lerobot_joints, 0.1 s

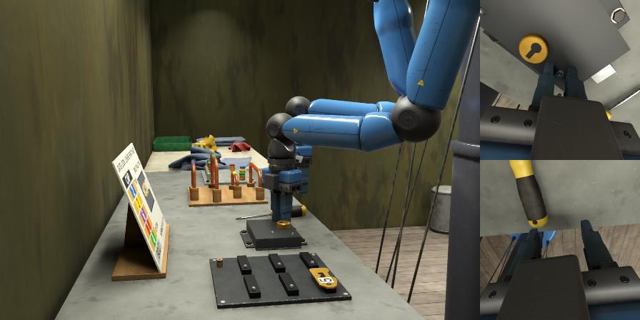R joints 10 -24 120 0 -97 -16, 284 -254 78, 0 0 -100, 9 -100 0, 56. L joints -44 9 82 0 -91 79, 375 -70 41, 0 0 -100, 57 -82 0, 18. Torso joints 845. Base. Camera 625 1065 356, -13 -98 -14, -99 13 -1
{"right_j1.pos": 10.4, "right_j2.pos": -23.6, "right_j3.pos": 120.2, "right_j4.pos": -0.2, "right_j5.pos": -96.8, "right_j6.pos": -15.5, "right_grip.pos": 59, "left_j1.pos": -44.1, "left_j2.pos": 8.9, "left_j3.pos": 82.0, "left_j4.pos": -0.2, "left_j5.pos": -90.8, "left_j6.pos": 78.7, "left_grip.pos": 20, "t1.pos": 845.0, "forward.pos": 0.0, "left.pos": 0.0, "turn_left.pos": 0.0}

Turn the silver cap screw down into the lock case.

{"right_j1.pos": 10.4, "right_j2.pos": -23.6, "right_j3.pos": 120.2, "right_j4.pos": -0.2, "right_j5.pos": -96.8, "right_j6.pos": -15.5, "right_grip.pos": 59, "left_j1.pos": -44.0, "left_j2.pos": 8.7, "left_j3.pos": 82.3, "left_j4.pos": 0.0, "left_j5.pos": -90.7, "left_j6.pos": 89.9, "left_grip.pos": 0, "t1.pos": 845.0, "forward.pos": 0.0, "left.pos": 0.1, "turn_left.pos": 0.0}
